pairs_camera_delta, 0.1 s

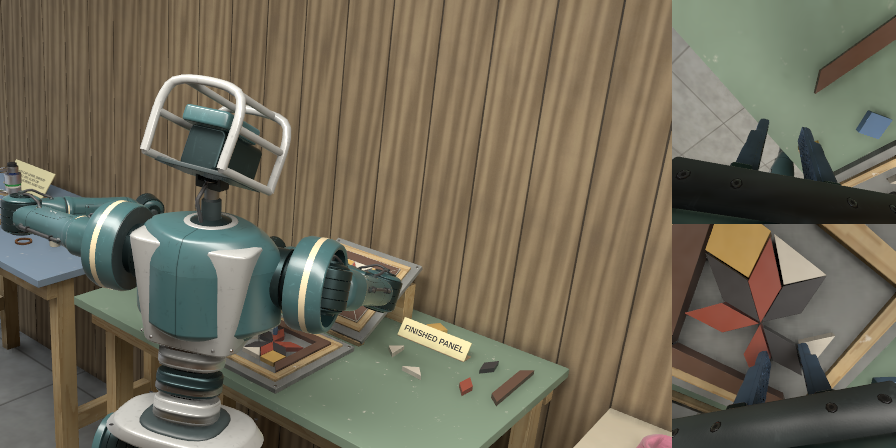R -174 262 1956, -8 95 32, -99 -4 -13, 34. L -476 157 2002, -8 94 32, 100 6 6, 36. Base. Camera 923, 8 -94 -32

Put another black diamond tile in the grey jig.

R: position x=+0 y=+1 z=+0 rotation rx=-0.1 ry=+0.1 rz=-0.1 grip=+10 | L: position x=+0 y=+0 z=+0 | base forward=+0 left=+0 turn_left=+0.0
